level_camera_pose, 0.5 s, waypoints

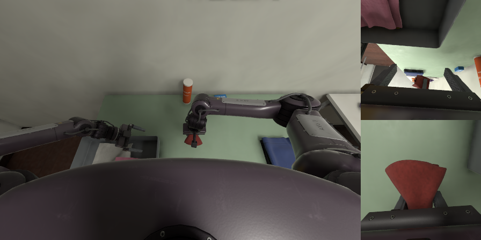R 69 650 251, 0 100 10, -100 0 1, 44. L -216 644 213, 74 67 -1, 1 0 100, 110. Base. Head 0 62. Camera 842, 0 88 47, 100 0 0
R517662313500600510400500501044 L446661303574567499501500600110 B500500500 E500500

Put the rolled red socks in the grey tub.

B499512499
